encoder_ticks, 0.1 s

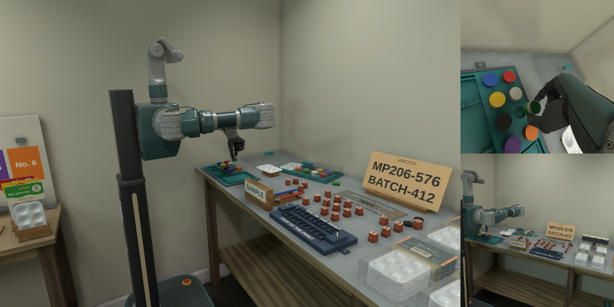R joints 92 17 -102 112 53 -61 67, 457 143 87, 0 0 -100, 77 64 0, 12, tips 15 28 125, 15 66 125, 7 44 66, -10 42 59, -21 40 53. Torso joints 635. Base. Camera -199 -1185 488, 42 87 -25, 90 -44 -4
3100,2246,890,3327,2654,1358,2814,12,15,28,125,15,66,125,7,44,66,-10,42,59,-21,40,53,635,0,0,2048

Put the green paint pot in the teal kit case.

3082,2243,881,3322,2630,1363,2820,0,15,33,123,16,61,124,7,44,67,-10,41,59,-21,40,53,635,0,0,2048
